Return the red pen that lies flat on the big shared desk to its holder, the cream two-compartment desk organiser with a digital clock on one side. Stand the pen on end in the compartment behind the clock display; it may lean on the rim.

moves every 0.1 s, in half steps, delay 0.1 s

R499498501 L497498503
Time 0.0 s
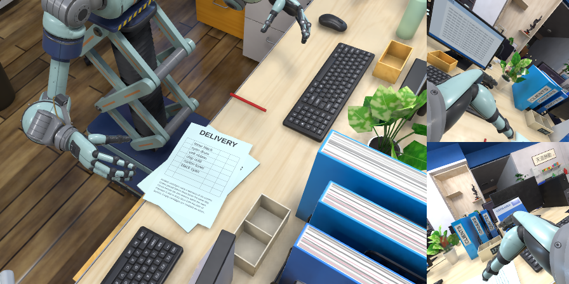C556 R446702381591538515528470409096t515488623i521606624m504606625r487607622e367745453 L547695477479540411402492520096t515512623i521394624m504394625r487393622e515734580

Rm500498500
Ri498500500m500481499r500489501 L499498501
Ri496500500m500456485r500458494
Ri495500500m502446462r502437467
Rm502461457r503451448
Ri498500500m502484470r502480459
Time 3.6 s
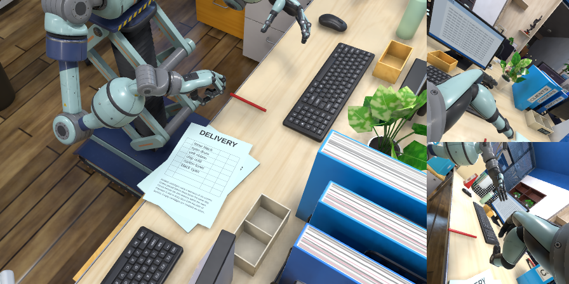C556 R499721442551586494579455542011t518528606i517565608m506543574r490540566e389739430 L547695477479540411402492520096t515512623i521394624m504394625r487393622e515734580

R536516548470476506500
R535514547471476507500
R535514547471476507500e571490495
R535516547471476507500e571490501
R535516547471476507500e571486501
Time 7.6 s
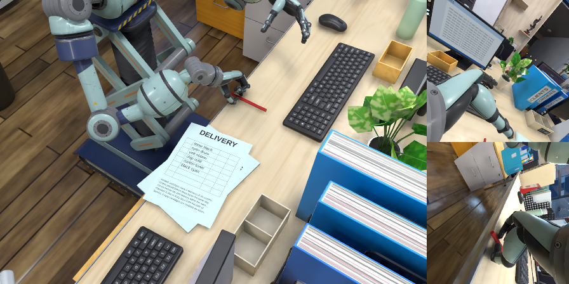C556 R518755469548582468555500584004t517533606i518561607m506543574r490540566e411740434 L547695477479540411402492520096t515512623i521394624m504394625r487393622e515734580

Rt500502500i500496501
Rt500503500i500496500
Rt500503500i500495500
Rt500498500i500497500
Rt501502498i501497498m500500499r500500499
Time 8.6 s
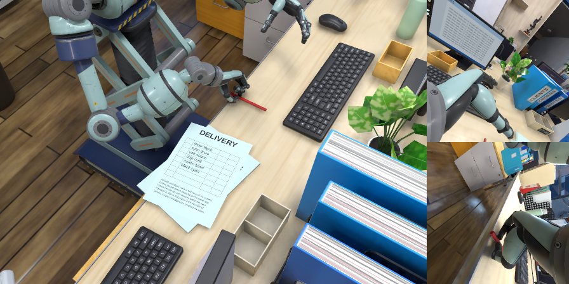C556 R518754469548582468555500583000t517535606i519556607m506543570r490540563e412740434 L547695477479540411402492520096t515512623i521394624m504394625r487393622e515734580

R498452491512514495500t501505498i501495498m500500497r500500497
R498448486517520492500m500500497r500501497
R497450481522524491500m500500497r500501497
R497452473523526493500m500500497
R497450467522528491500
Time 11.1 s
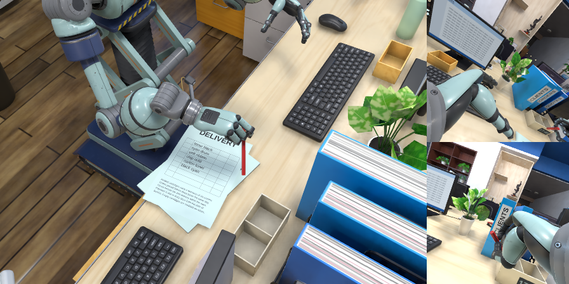C556 R517708392560579494566446447000t518535606i519556608m506545562r490543556e420740438 L547695477479540411402492520096t515512623i521394624m504394625r487393622e515734580

R502486422523528493500t501507496i501493496e532474476
R502488425522528491500t501509495i501492495e527472473
R501490426522530491500t501507496i501493496e535474482
R502492428523528490500t501506497i501494497
R505492431523528490500t501507496i501493496e540470485
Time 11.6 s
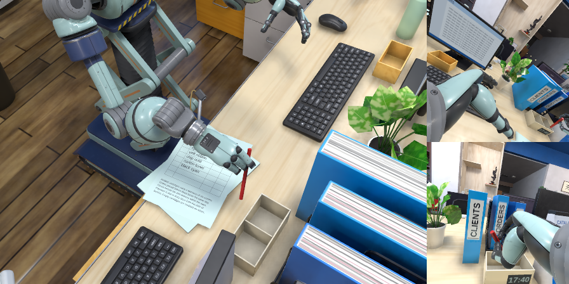C556 R518705373565576495547456424000t518535606i519556608m506545562r490543556e426735434 L547695477479540411402492520096t515512623i521394624m504394625r487393622e515734580

R506494432522528491500t501509495i502492495e528466474
R506496435522530491500t501510495i502491495e529464476
R507498439522528491500t501511494i502490494
R511498444523528490500e545462487
R511500447524528491500t502512494i502489494e532458476
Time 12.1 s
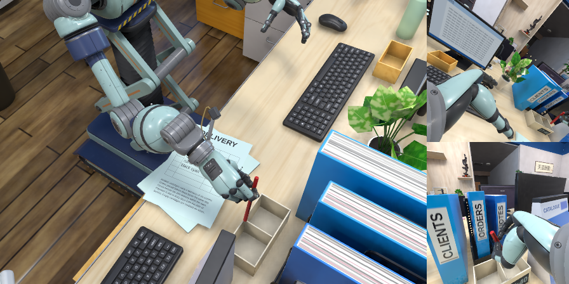C556 R521705355570572494522471407000t518535606i519556608m506545562r490543556e433728429 L547694477479540411402492520096t515512623i521394624m504394625r487393622e515734580

R511502450523528493500e532456479
R509502454520528492500e537456488
R510502467517524492500e530462486
R510502478516518494500e518466481
R505502485512514495500t501510495i500490494e515470484
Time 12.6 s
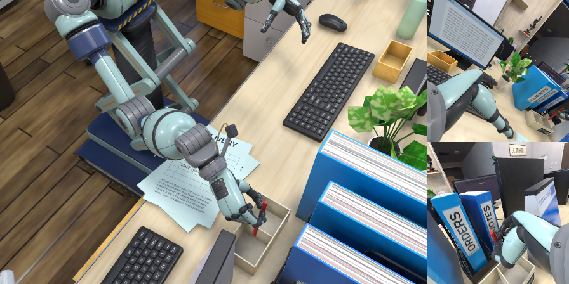C556 R525705343573568492498490401000t518536607i520556608m506545562r490543556e440719425 L547695477479540411402492520096t515512623i521394624m504394625r487393622e515734580

R501500489506510497500t501506497i500493496
R499498496t501506497i501495497
hold
hold
hold
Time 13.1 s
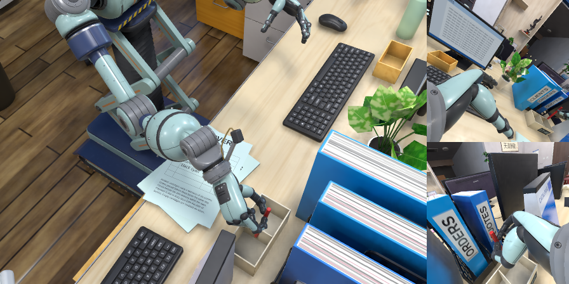C556 R526706340574567490492494400000t518536607i519556608m506545562r490543556e441717424 L547695477479540411402492520096t515512623i521394624m504394625r487393622e515734580

hold
hold
hold
R496496501
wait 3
R497512503501500499500t500505497
R497528503t500504498i500496498m500500501
R500544503500500497500r500500501
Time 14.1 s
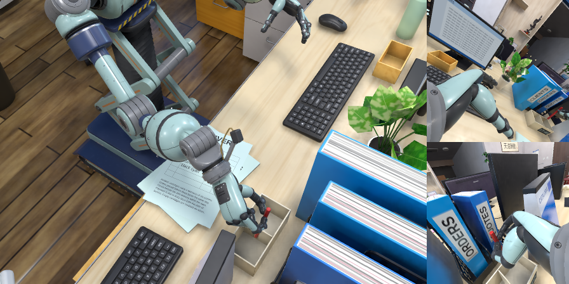C556 R526706340574567490492495400000t518536607i519556608m506545562r490543556e441717424 L547695477479540411402492520096t515512623i521394624m504394625r487393622e515734580

R504552502500502494500t500503498i500497498m500499502r500500502
R508560503m500499502r500499502
R513562505500500497500m500499502r500499502
R514554503500500497500m500500502e501498499
R511544503r500500501e498492489
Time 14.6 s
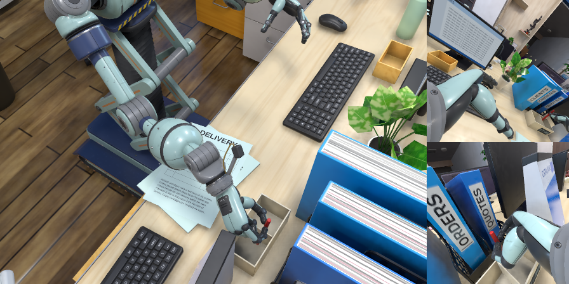C556 R528721341576565491492495400000t518535606i519556608m506544565r490542558e439722428 L547695477479540411402492520096t515512623i521394624m504394625r487393622e515734580

R506530503m500500502r500500501e501488489
R503520503
R500508503
R497502503t500503499
hold
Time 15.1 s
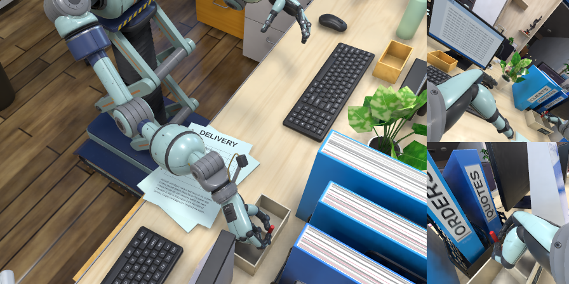C556 R530730341576564491491496400000t518535606i519556608m506544567r490542559e437723427 L547695477479540411402492520096t515512623i521394624m504394625r487393622e515734580

Rr500500501
Rt500502499i500498499
R499496501t500501500i500499500r500499500
R500496503t500499500i500501500r500500499
hold
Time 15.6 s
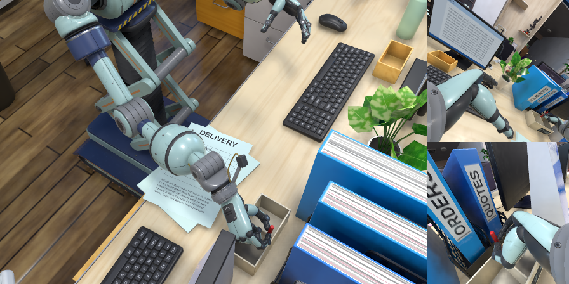C556 R531730341576564491491496400000t518535607i519556608m506544567r490541560e437723427 L547695477479540411402492520096t515512623i521394624m504394625r487393622e515734580

Rt500499500i500501500
Rt500498500i500501500
Rt500496500i499505500m500500502r500499502
Rt500493501i499508500r500499504
Rt500491500i499510499m500500502r500499505
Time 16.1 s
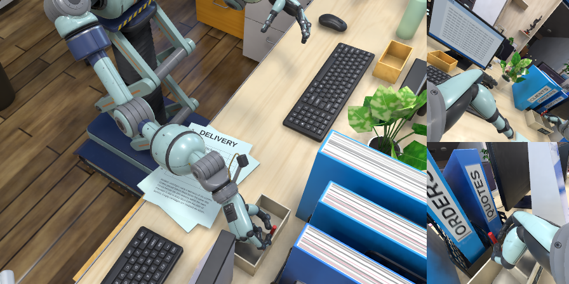C556 R531730341576564491491496400004t518532607i518558608m506544568r490541560e437723427 L547695477479540411402492520096t515512623i521394624m504394625r487393622e515734580

R491494502t499490500i499511500m500500502r500499504
R484490503t498491501i499511500m500500505
R476482506t498490503i498511501r500500502
R468476510t497489508i498510506m500500503
R457468515t498488512i499508509
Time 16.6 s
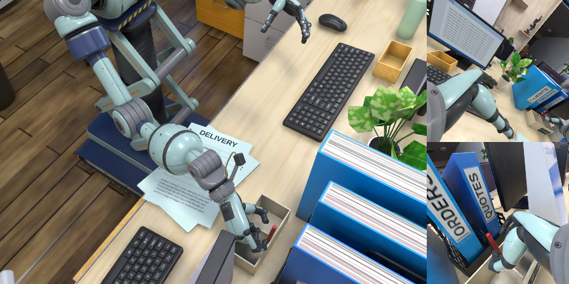C556 R528728341576564491491496400027t516518608i516576608m506544573r490540565e436725427 L547695477479540411402492520096t515512623i521394624m504394625r487393622e515734580

R450462519t500490513i500510514
R444454524t503492509i500508511
R439452531t503497504
R439452534
R445454534
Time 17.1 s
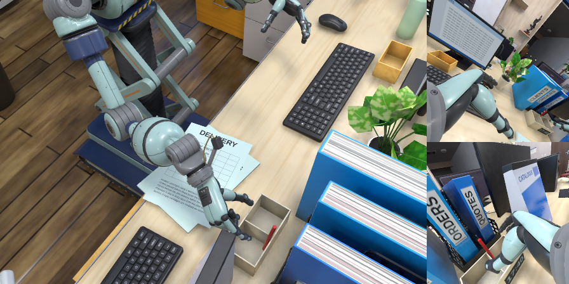C556 R513717348576564490491496401049t517503624i515591625m506544574r490540566e426731428 L547695477478540411402492520096t515512623i521394624m504394625r487393622e515734580

R453460532
R459466526t498499500
R468472521
R477480516
R487488509
